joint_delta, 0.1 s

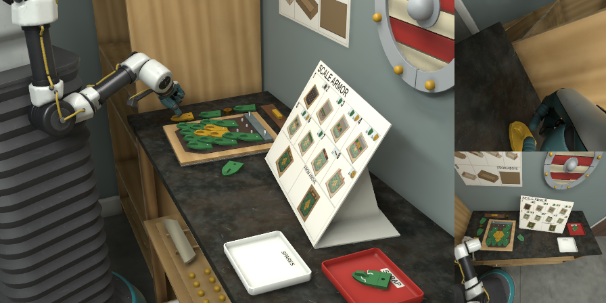R joints -9 2 116 28 -66 -77, 419 -181 18, 47 -18 -86, 40 91 3, 3, tips 17 34 106, 18 60 108, 6 44 74, -10 40 66, -21 39 60. Torso joints 456. Base. Camera -675 -1574 748, 61 66 -44, 72 -69 -4

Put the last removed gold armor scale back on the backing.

R498499484503516490501t500500500i500500500m500500500r500500500l500500500 B500500500
